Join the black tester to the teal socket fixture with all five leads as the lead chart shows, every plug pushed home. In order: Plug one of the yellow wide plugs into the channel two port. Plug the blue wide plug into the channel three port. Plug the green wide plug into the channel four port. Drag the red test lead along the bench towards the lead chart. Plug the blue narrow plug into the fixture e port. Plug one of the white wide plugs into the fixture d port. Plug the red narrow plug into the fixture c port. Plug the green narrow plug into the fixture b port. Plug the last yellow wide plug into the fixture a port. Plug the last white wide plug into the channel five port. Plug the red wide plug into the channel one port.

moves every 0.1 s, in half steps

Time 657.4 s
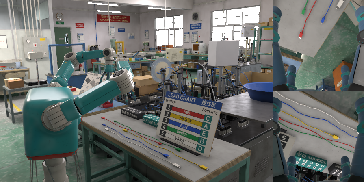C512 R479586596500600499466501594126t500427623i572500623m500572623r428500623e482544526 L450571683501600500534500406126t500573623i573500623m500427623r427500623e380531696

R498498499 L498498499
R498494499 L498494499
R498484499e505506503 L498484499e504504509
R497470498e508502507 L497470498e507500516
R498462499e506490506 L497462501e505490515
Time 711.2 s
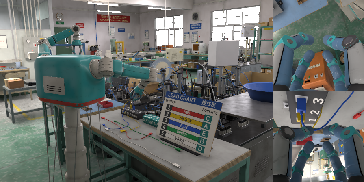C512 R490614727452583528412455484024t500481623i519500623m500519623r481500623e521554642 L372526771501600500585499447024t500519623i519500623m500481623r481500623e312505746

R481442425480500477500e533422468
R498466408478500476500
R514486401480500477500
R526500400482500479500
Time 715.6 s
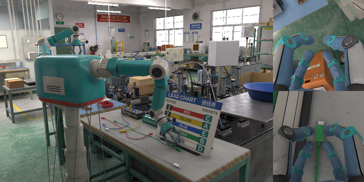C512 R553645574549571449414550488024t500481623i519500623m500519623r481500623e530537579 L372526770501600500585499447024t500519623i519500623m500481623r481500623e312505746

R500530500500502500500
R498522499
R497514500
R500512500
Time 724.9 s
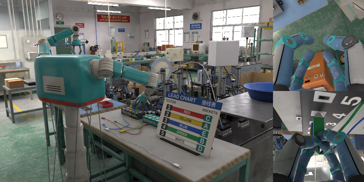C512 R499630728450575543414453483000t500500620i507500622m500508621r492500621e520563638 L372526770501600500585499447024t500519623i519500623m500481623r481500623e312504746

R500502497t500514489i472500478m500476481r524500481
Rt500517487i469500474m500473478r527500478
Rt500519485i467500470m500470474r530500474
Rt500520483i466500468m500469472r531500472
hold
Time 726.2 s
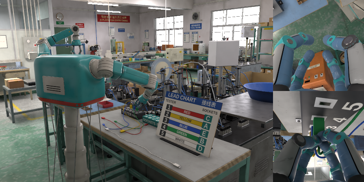C512 R499632728449575542414452482000t500500620i507500622m500508621r492500621e519565639 L372526770501600500585499447024t500519623i519500623m500481623r481500623e312505746

R498502496
R500496497
R500494497
hold
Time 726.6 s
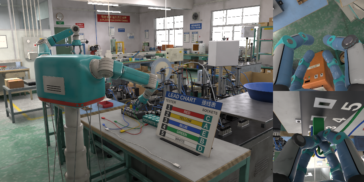C512 R499632728450576542414452482000t500500620i507500622m500508621r492500621e520564638 L372526771501600500585499447024t500519623i519500623m500481623r481500623e312505746

R498494499t500515488i471500476m500474479r526500479
Rt500514489i472500478m500476481r524500481
Rt500515489i471500477m500475480r525500480
Rt500508493i479500484m500482487r518500487
Rt500493500i497500495m500497497r503500497
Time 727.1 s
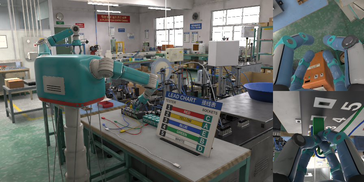C512 R499632728450576542414452483000t500499620i507500622m500508621r492500621e519564639 L372526771501600500585499447024t500519623i519500623m500481623r481500623e312504746

Rt500483503i510500500m500509501r491500501
Rt500483504i511500501m500512502r488500502
Rm500513503r488500503
Rm500507502r493500502
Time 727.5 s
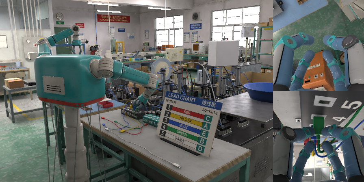C512 R499632728450576542414452482023t500482623i517500623m500519623r481500623e520564639 L372526771501600500585499447024t500519623i519500623m500481623r481500623e312504746

Rm500502501r498500501
hold
Ri501500500m500499500r501500500
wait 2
R500494497
R504478493
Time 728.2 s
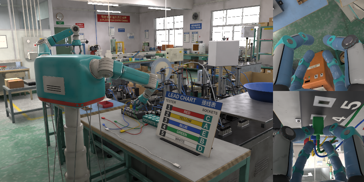C512 R499631727450576542414452483024t500481623i519500623m500519623r481500623e520564638 L372526771501600500585499447024t500519623i519500623m500481623r481500623e312505746

R508460488503496497500e519474485
R500446479513486485500e531456471
R487438470522474474500
R476436463529464464500
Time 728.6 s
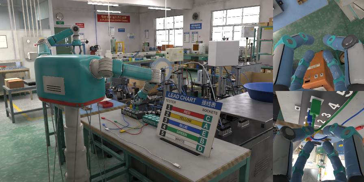C512 R498620722455577544412468465024t500481623i519500623m500519623r481500623e526555632 L372526771501600500585499447024t500519623i519500623m500481623r481500623e312505746

R470442458532458457500
R473450455534456455500
R478464452534456455500
R488482444529456454500e515466452
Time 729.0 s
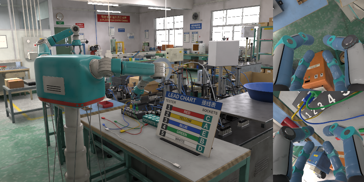C512 R493611712466579551425510434024t500481623i519500623m500519623r481500623e531545621 L372526771501600500585499447024t500519623i519500623m500481623r481500623e312505746

R497496439526456451500e512470452
R505510433526456451500
R511520430525454450500
R515526428523456449500
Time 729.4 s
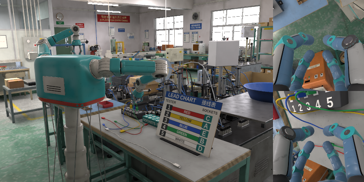C512 R495614698477579557462547420024t500481623i519500623m500519623r481500623e533540609 L372526770501600500585499447024t500519623i519500623m500481623r481500623e312505746

R516526429523456449500
R525526437519456448500
R535526448513458445500
R538526451512458444500
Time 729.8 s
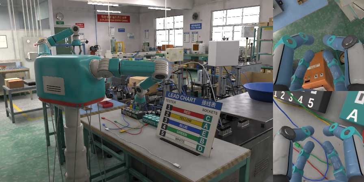C512 R501620685489578562512563423024t500481623i519500623m500519623r481500623e533541597 L372526770501600500585499447024t500519623i519500623m500481623r481500623e312505746

R536526449510458443500
R530528441510458443500
R525530432510460445500
R514536430507468458500
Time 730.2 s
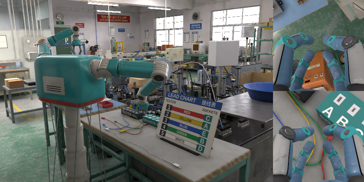C512 R508627671501575567558554439024t500481623i519500623m500519623r481500623e532542586 L372526770501600500585499447024t500519623i519500623m500481623r481500623e312505746

R501544432507478471500
R493548441503488484500
R491548447501496493500
R488546453
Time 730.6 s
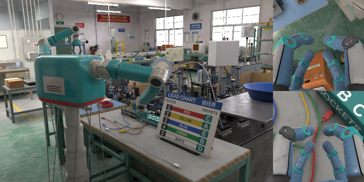C512 R506638659503573568568548445024t500481623i519500623m500519623r481500623e528547576 L372526770501600500585499447024t500519623i519500623m500481623r481500623e312505746

R487542457
R491524474
R495506490
R498498499
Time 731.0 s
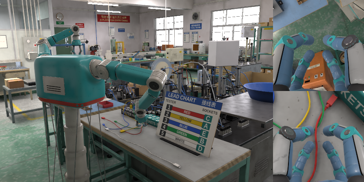C512 R505642654503573568568549445024t500481623i519500623m500519623r481500623e526552573 L372526770501600500585499447024t500519623i519500623m500481623r481500623e312505746

hold
R498500499
R497514495500496500500
R492526491498492499500
R492528491
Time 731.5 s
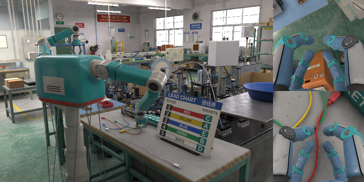C512 R504645653501573568570548447024t500481623i519500623m500519623r481500623e526554573 L372526770501600500585499447024t500519623i519500623m500481623r481500623e312505746

R495524493500496500500
R497518497
R498514499
R501510498
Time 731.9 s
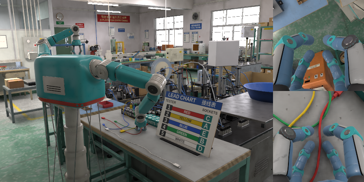C512 R503650653500573568571548448023t500481623i519500623m500517623r483500622e525557572 L372526770501600500585499447024t500519623i519500623m500481623r481500623e312505746

R500512497
Rm500503501r496500501
Rm500505502r494500503
Rm500507503r493500503
Rm500508503r491500504
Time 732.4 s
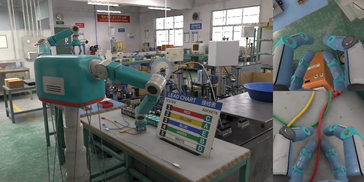C512 R503650653500573568571548448019t500481623i519500623m500514621r486500621e525558572 L372526770501600500585499447024t500519623i519500623m500481623r481500623e312505746

Rt500505500i496500500m500502503r497500503
R500508500t500506500m500500503r499500503
R500510500i495500500m500500502r500500502
R500510500t500506500i495500500m500499502r501500502
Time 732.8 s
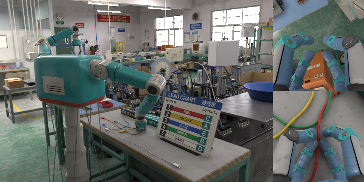C512 R503651653500573568571548448010t500487623i515500623m500510621r490500621e525558572 L372526770501600500585499447024t500519623i519500623m500481623r481500623e312505746

R500510500t500506500i495500500m500499502r500500502
Rt500506500i495500500m500499502r500500502
Rt500506499i495500500m500499502r501500502
Rt500506500i495500500m500504502r496500502
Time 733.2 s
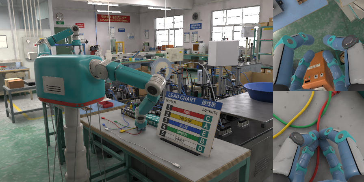C512 R503651652500573568571548448002t500493624i510500623m500508622r492500622e525558572 L372526770501600500585499447024t500519623i519500623m500481623r481500623e312505746

Rt500506500i495500500m500504501
Rt500507499i494500499
Rt500507498i492500500
Ri491500501
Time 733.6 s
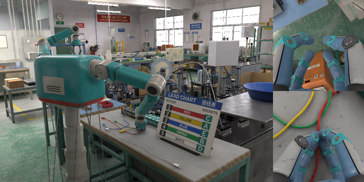C512 R503651653500573568571548448000t500496625i509500626m500509622r491500621e525558572 L372526770501600500585499447024t500519623i519500623m500481623r481500623e312505746

Ri490500500
R500508497t500511494i483500491m500494497r505500497
R501506493t500522485i470500474m500480486r519500487
R502504486t500530476i461500458m500469474r530500475
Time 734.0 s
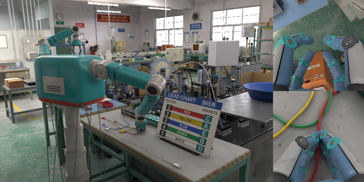C512 R503651652500573568571548448000t500497625i506500626m500507621r493500620e525558572 L372526771501600500585499447024t500519623i519500623m500481623r481500623e312505746

R503504476t500531473i460500456m500468471r532500472
R502502473i460500458
R504500471500498500500i461500459m500469472r530500474
R505500470498496499500
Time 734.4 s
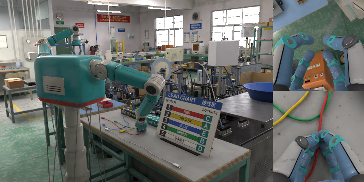C512 R504651647499573568571548449000t500497625i506500625m500507620r494500620e523557568 L372526770501600500585499447024t500519623i519500623m500481623r481500623e312505746

R505500470
R505500470500496500500
R505500470
R505500470500498500500
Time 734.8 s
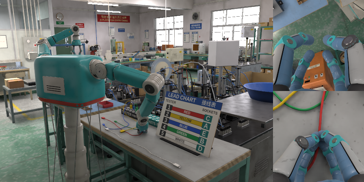C512 R505651641498573568573548451000t500497625i506500625m500507620r494500620e521555564 L372526770501600500585499447024t500519623i519500623m500481623r481500623e312505746

R505500470500496500500
R505500470
R505500470499496502500
R503500469e475502462
